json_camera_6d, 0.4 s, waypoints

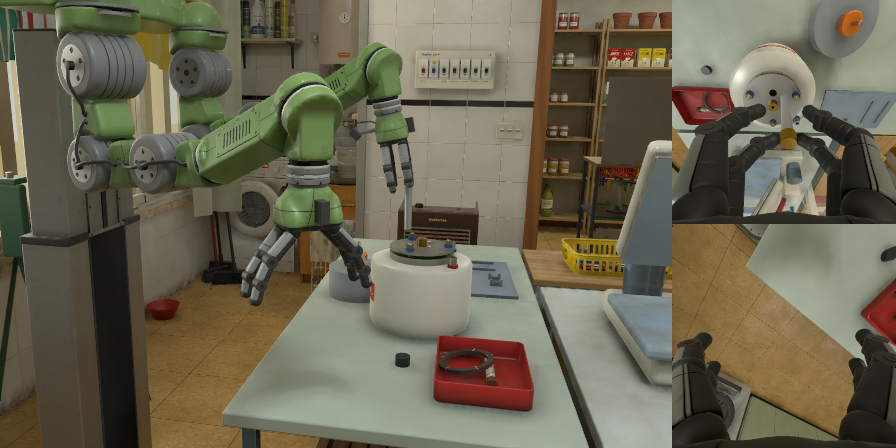R -40 92 868, -1 98 22, 88 -9 46, 126, tips 19 -85 140, 18 85 140, -18 85 140, -18 -85 140. L 142 -90 1324, 20 95 23, 14 -26 96, 40, tips 18 28 147, 18 -28 147, -18 -11 144, -18 22 146. Base. Camera 503, 1 -98 -21
{"right": {"position": [-0.040, 0.092, 0.868], "rotation": [-0.468, -0.195, 0.862, 0.884, -0.092, 0.459], "gripper": 0.126, "thumb": [0.019, -0.085, 0.140], "index": [0.018, 0.085, 0.140], "middle": [-0.018, 0.085, 0.140], "ring": [-0.018, -0.085, 0.140]}, "left": {"position": [0.142, -0.090, 1.324], "rotation": [-0.968, 0.161, 0.190, 0.145, -0.257, 0.956], "gripper": 0.040, "thumb": [0.018, 0.028, 0.147], "index": [0.018, -0.028, 0.147], "middle": [-0.018, -0.011, 0.144], "ring": [-0.018, 0.022, 0.146]}, "base": [0.000, 0.000, 0.000]}

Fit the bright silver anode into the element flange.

{"right": {"position": [-0.040, 0.092, 0.868], "rotation": [-0.468, -0.194, 0.862, 0.884, -0.092, 0.459], "gripper": 0.126, "thumb": [0.019, -0.085, 0.140], "index": [0.018, 0.085, 0.140], "middle": [-0.018, 0.085, 0.140], "ring": [-0.018, -0.085, 0.140]}, "left": {"position": [0.141, -0.074, 1.305], "rotation": [-0.966, 0.172, 0.192, 0.144, -0.257, 0.955], "gripper": 0.040, "thumb": [0.018, 0.027, 0.147], "index": [0.018, -0.028, 0.147], "middle": [-0.018, -0.002, 0.140], "ring": [-0.018, 0.012, 0.143]}, "base": [0.000, 0.000, 0.000]}
